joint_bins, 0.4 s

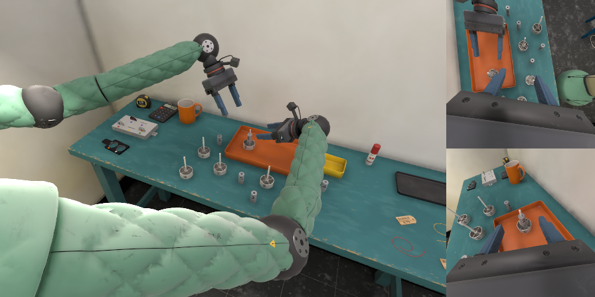R joints 37 37 -23 56 -76 75 -85, 930 -456 920, 30 83 -47, 94 -34 0, 73. L joints 59 -9 -51 58 67 -87 115, 845 -339 1057, -19 -49 -85, -90 43 -5, 60. Torso joints 860. Camera 100 -542 1541, 72 22 -66, 30 -95 0

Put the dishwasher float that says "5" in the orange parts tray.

128 129 128 128 128 128 128 170 128 128 128 128 128 128 128 139 128
